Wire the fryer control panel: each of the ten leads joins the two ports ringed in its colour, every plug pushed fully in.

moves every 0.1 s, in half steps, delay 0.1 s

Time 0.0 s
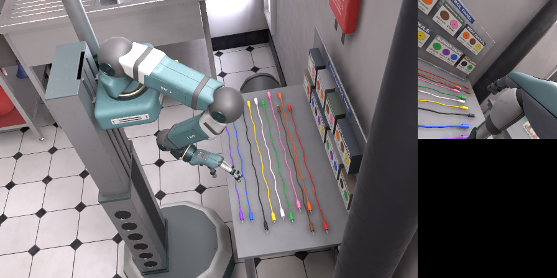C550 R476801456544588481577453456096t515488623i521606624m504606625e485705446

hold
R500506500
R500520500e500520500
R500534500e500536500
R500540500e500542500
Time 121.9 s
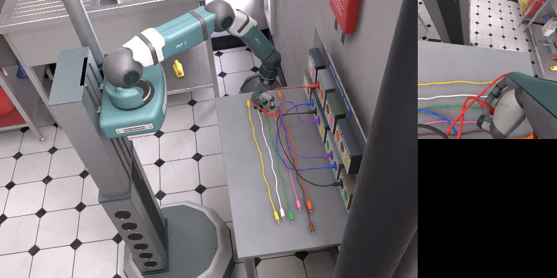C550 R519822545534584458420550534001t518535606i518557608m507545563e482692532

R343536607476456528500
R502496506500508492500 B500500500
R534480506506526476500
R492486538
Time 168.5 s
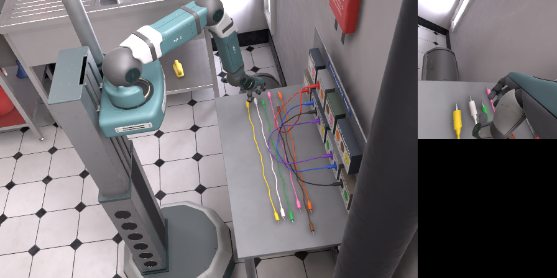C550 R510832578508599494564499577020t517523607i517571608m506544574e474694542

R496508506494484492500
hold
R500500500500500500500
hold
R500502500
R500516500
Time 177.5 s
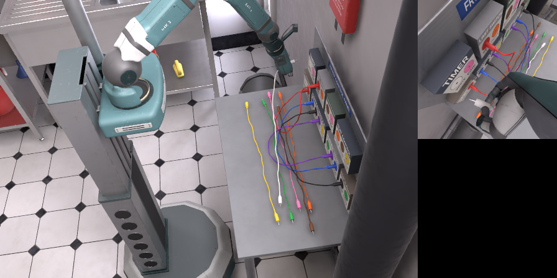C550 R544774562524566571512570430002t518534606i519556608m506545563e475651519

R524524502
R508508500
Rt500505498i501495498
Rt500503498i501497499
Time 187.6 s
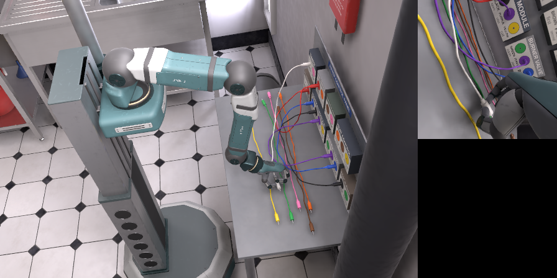C550 R522835467520591465595490529002t518534607i519557608m507544565e496700472

R488446578492470512500t500504498
R487456598488462514500i500495498m500500499
R485462610488456516500t500505497
R483464616486454518500t500506497i501494497
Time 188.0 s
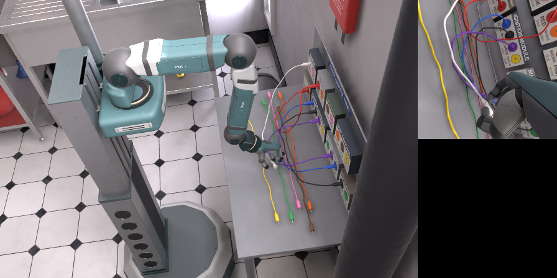C550 R520825483520591463586501550002t518534607i518557608m507545564e496690483

R483466620486452518500t501507496i502493496m500500499
R485466622486450516500t501508496i502492496
R485466622484450514500
R487466622484452514500
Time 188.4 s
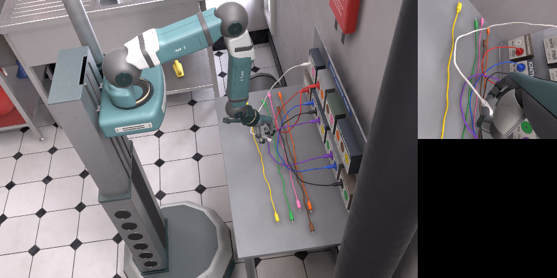C550 R517818508523589461562518577002t518534606i520557608m507545563e493677503

R489466622484452514500
R491466624484452512500
R493468624484454512500
R495468624484456512500
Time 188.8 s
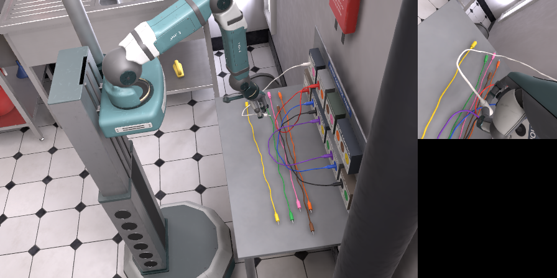C550 R515809537530586459524535591002t518534607i520557608m507545563e481666524

R501468622484458512500
R513472620484460510500
R527476614484464510500
R556488590486476508500
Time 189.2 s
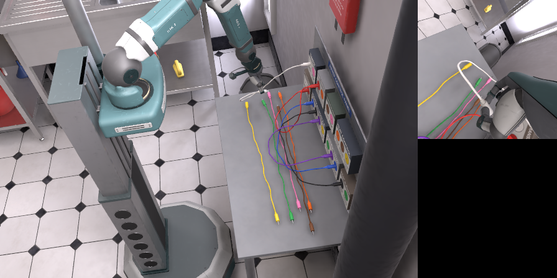C550 R518803562536583458493547588002t518534607i520557608m507545563e474666534

R584502558490490506500
R596516531494500504500
R594524516498506502500
R584528510500506500500
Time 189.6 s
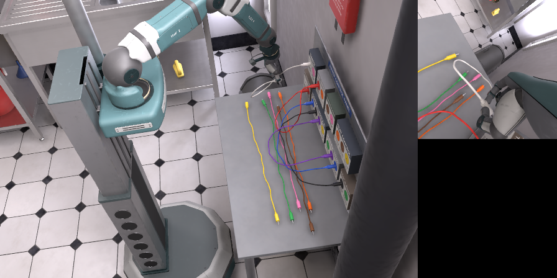C550 R537806571534583455489551585002t518534607i520557608m507545563e479682535

R572532508500504498500
R560534504500504498500
R546532504502504498500
R526520502
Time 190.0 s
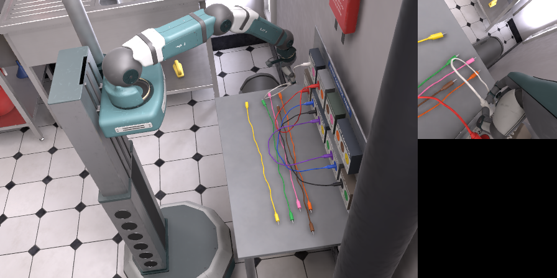C550 R550813572532582453492551585002t518534607i520557608m507545563e481701532

R510506500
hold
hold
R500500500500500500500
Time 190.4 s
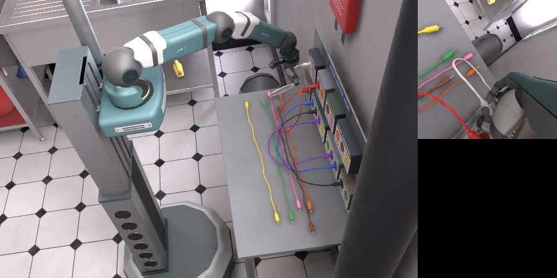C550 R552814572533582454492551586002t518534607i520557608m507545563e481703532

hold
hold
hold
hold
R502500502500498498500
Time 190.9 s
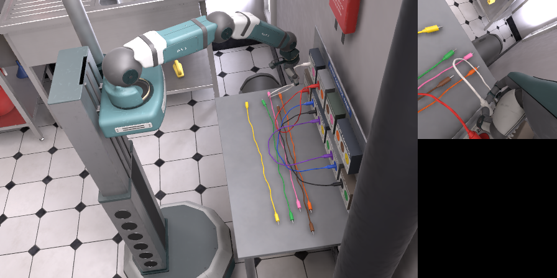C550 R552814572532582454492551585002t518534607i520557608m507545563e481703532

R506498502502498496500
R510498502502496494500
R510498502502496494500
R510498502
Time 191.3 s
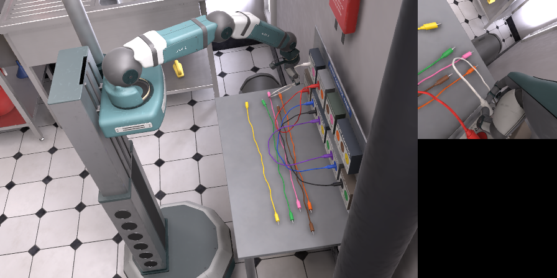C550 R553814572536582455492551586002t518534607i520557608m507545563e481703532

R510498502
R508500500
R508500500
R506500500504496492500
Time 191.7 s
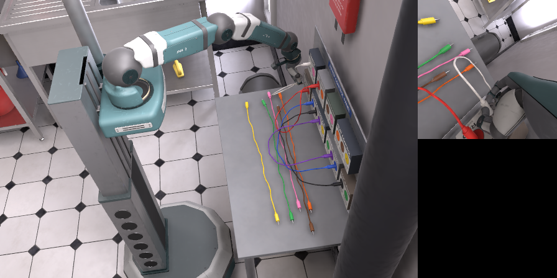C550 R555814573537582456492550586002t518534607i520557608m507545563e482704531

R504498502508490484500
R504498502508488480500
R502498500508488480500
R502498500508488478500
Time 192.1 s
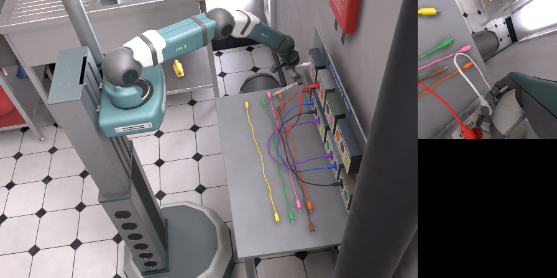C550 R556814573547579461491548587002t518534606i520557608m507545563e482699532

R502498502508488478500
R502496502506492484500
hold
hold
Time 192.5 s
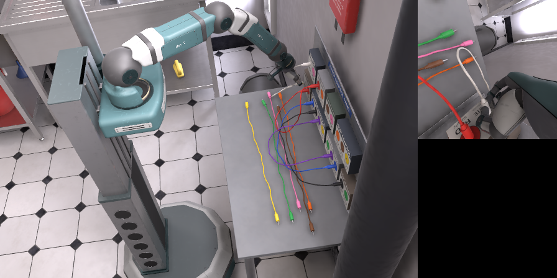C550 R556813573561573469491544589002t519534607i520557608m507545563e482694532

hold
Rt500510495i501491495
R506496502498498502500t501517490i502484489m500500501
R510496500494494502500t502526483i504477482
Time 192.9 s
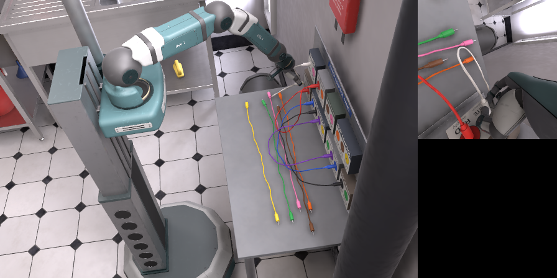C550 R556813573561573470491544589002t519534607i520557608m507545563e482694532

R514496500492492502500t503528481i505475480
R518496502492492504500t503528480
R518496500492492504500i506474479m500500499
R518494500494494502500t501528479
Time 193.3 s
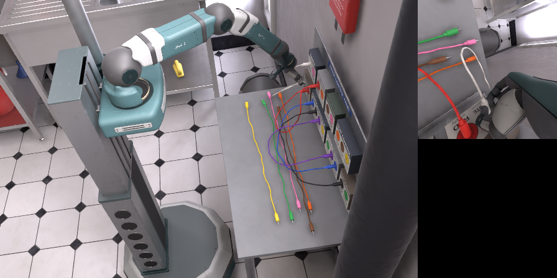C550 R558813573561573469485549586001t521535607i518557608m507545564e482696532

R518494500496496502500
R520496498496496502500
R520496498
hold
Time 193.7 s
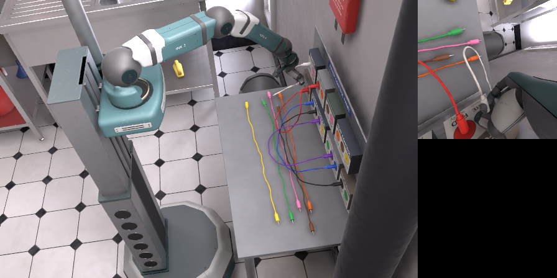C550 R559813573560573468480553583000t524536607i518558609m507545563e482699531

R516496498500500498500
hold
Rt499525480
R512496500t499523483i506475481m500500501
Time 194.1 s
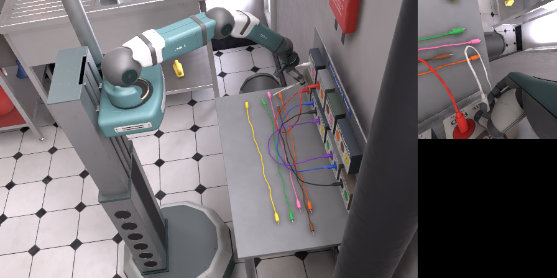C550 R560813573561573468480553582000t525537606i518558609m507545563e482699531

R508498500t497511492i503487491m500499505
R504498500500500500500t495497499i500502498m500499509
R502498500t494493500i499506499m499501508
R500500500t493492502i499507500m500500502
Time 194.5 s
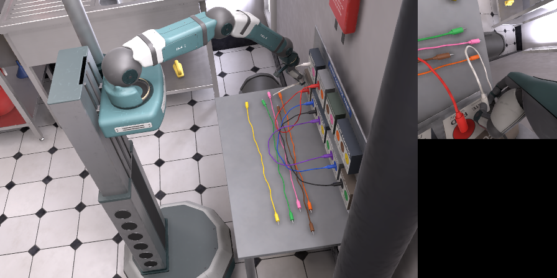C550 R560813573561573468479553582000t524536606i518558608m507543568e482699531

R496500502t494494501m500500502
Rt498498500i500502500m500500502
Ri500499500m500500503
Rt501501500i500499500
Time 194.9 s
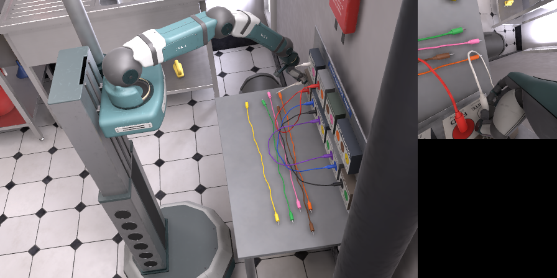C550 R559813574561573468480553582011t517529606i518565608m506544573e482698532

hold
hold
R500500498
hold
R500500498
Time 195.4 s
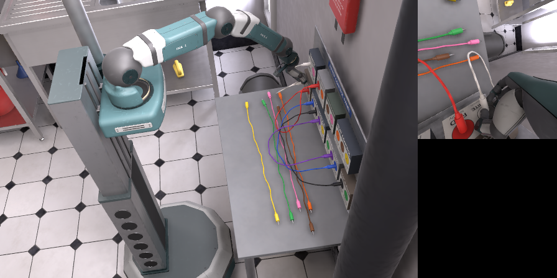C550 R559813574561573468479553582009t518530606i518564608m507544574e482698532

hold
hold
R494500498504510502500
R488502496508518504500
R486502496510520504500
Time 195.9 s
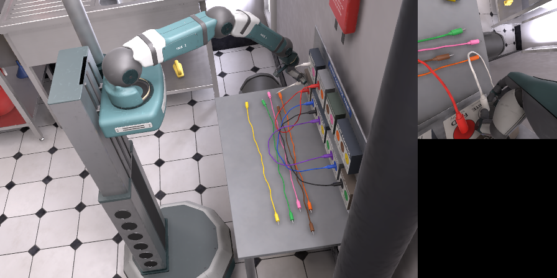C550 R559813573559574467481552583009t518530606i518564608m507544574e482698532

R486502496510518502500
hold
R498500500502504500500
hold
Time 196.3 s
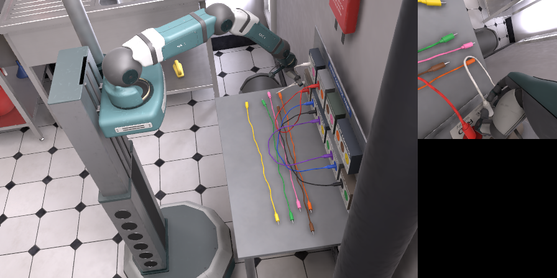C550 R556813572554577465491546588009t518530606i518564608m507544574e482695532

Rt500504500i501495500
hold
Ri501495500
Rt500502500i500495500
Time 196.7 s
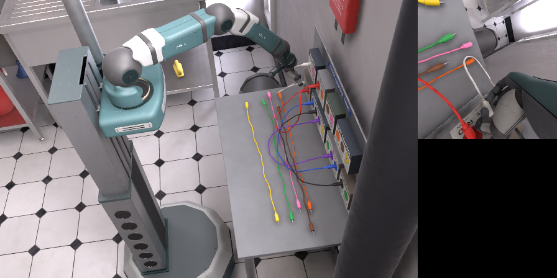C550 R556814572554577465492546588004t518533607i518560608m507544574e482695532

Rt500502500i500497500
Rt501502498i501495498
R500500498t502514492i503485491m500500498
Rt503524484i505477483m500500497
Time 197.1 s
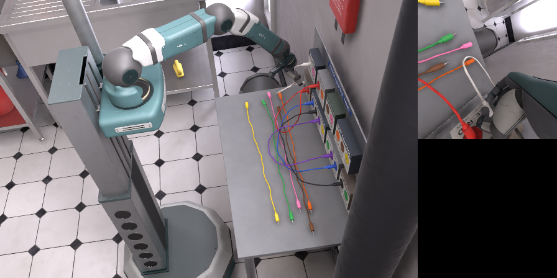C550 R556814573554577465492546588002t518534606i519558608m507544574e482695532

Rt504527482i506475480m500500497
Rt504527481m500500497
Ri506474479m500500497
Rt504527480m500500497
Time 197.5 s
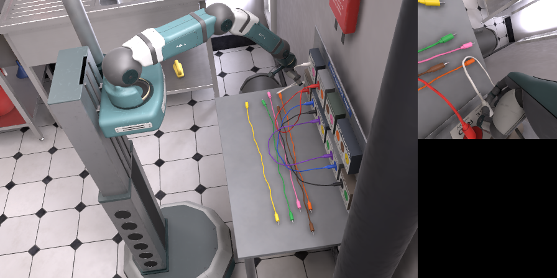C550 R556814572554577465491546588001t518535607i518558609m507544570e482695532

Rm500500497
R502500500498498502500
R506498500494494504500t504527479i507473478m500500497
R510498500492490504500
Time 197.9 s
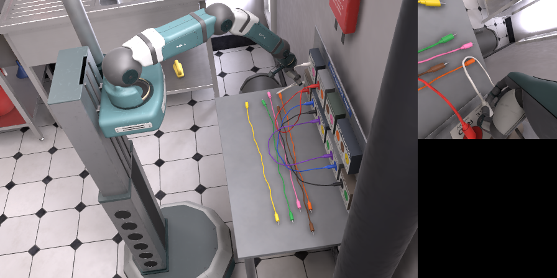C550 R556814572553577465490547588001t518535607i518558609m507544566e482696532

R516498500492490504500m500500497
R520496500494492502500
R522496500496494502500
R522494500496496502500
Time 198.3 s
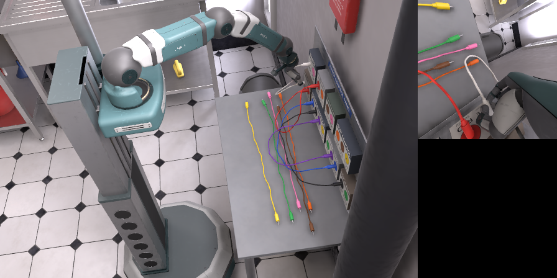C550 R557814572553576464482552584000t521537605i518558609m507544563e482700531

R524492502498496500500t501525482m500501499
R524492502498498500500
R522492502
hold
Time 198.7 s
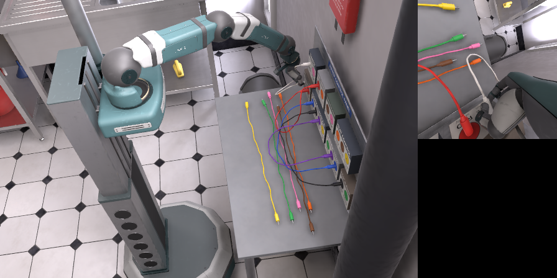C550 R558814572553576463479554581000t523538604i518558608m507545562e482703531

hold
hold
R522490504502500498500
R524490504500500498500
R526490504500500500500
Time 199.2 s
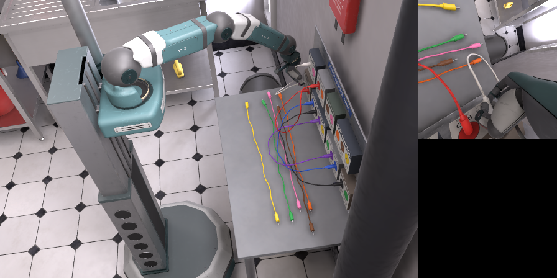C550 R559814572553576463478554581000t524539604i518558609m507545562e482703531

R522494502500500500500
hold
hold
R514494500t498521486i506475481m500500501
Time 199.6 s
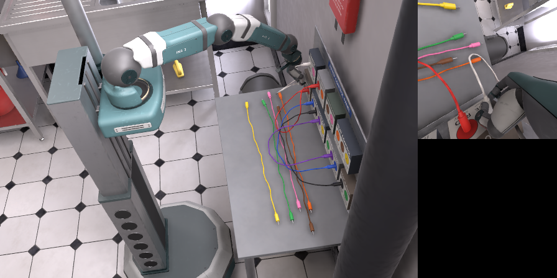C550 R559813572553576463478555581000t524539604i518558609m507545562e482704531

R508496500500500500500t497510495i503485490m500499505
R504498500t495496501i500500497m500499506
R500500500t495491503i499506499m500498508
R500500498t494491503m500499507
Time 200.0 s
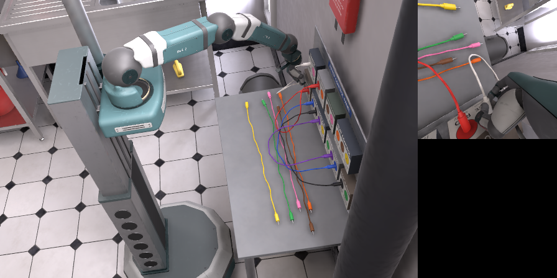C550 R559813572553576463477555581001t521536605i518560608m507544568e482704531

R494496500t496493502i499505500m500500505
R472482508500496500500t499498500i500502500
R448466516500492500500t500501499i500499500
R430454512500492500500i500499500
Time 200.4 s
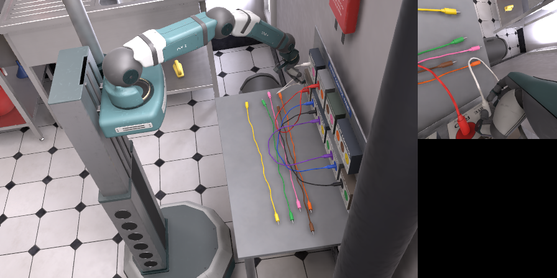C550 R555811573554576464476555580010t517529607i518565607m507543574e482699532

R416450503500492502500
R404446493500492502500
R398444483500492502500
R398446471
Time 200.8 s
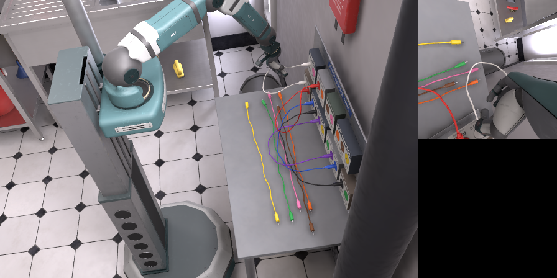C550 R536800574556576468471554579009t517530606i518564607m507543574e477676535

R400452455502502502500
R410462434504510502500
R422474416506518502500
R439488400508528502500
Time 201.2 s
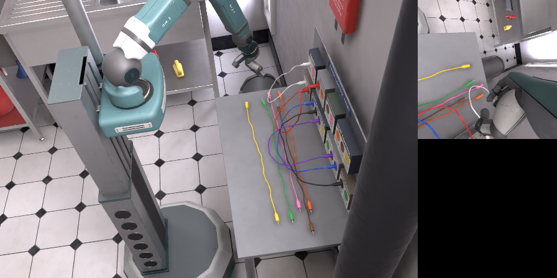C550 R515790562555577468473552581009t517530606i518564607m507543574e469656533

R457498390508536502500
R475508384510542502500
R489518382510548502500
R501524382510550502500
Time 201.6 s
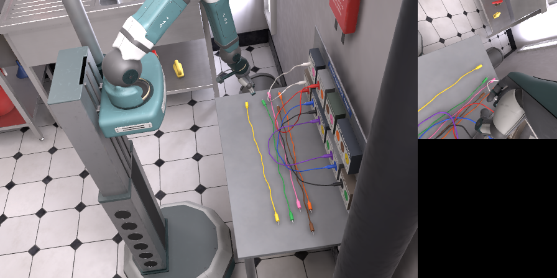C550 R506791538544581460497545589009t517530606i518564607m507543574e470648525

R509528382510552502500
R515530384510554500500
R519532386510554498500
R521534388510552498500
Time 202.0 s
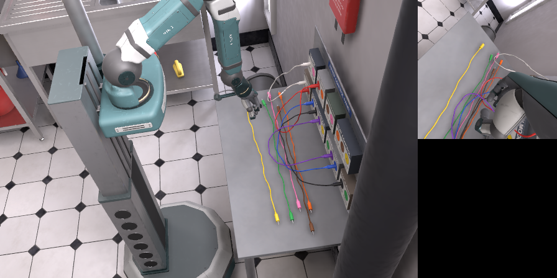C550 R507797514525585453533538587009t517530606i518564607m507543574e479652512

R525536390510552496500
R529538390510552496500
R531540388510552496500
R531540388510554496500
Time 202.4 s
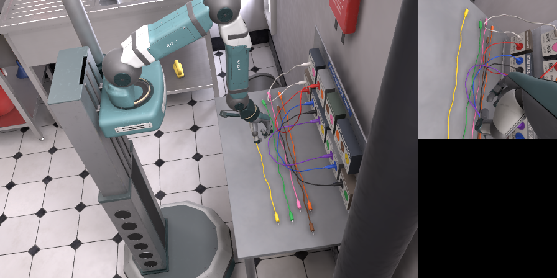C550 R512805490508588454565530569009t517530606i518564607m507543574e488660495

R533542386510554494500
R533542384510552492500
R533542384510550492500
R533544386510550492500
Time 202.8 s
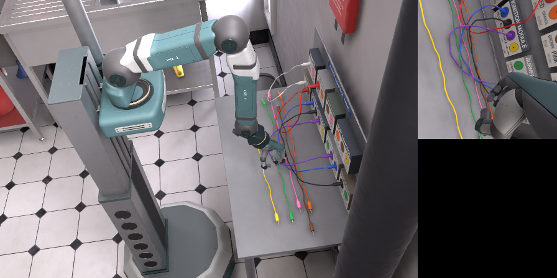C550 R518815467495592461589522540009t517530606i518564607m507543574e492669475

R533544386510548492500
R533542384510546490500
R533540388510544490500
R527534406508536492500
